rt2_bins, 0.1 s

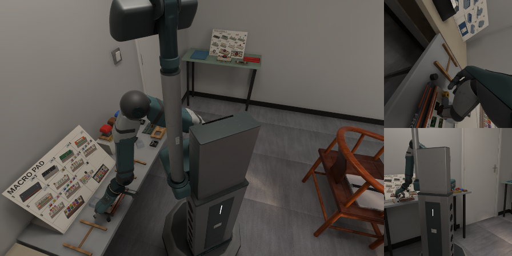R 67 507 779, 37 21 -90, -50 87 0, 12, tips 17 28 107, 17 66 108, 7 44 74. Base. Camera -522 320 1691, 69 -31 -65, -41 -91 1

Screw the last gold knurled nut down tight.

0 128 128 128 128 128 128 232 128 132 129 128 124 128 128 128 128 128 128 128
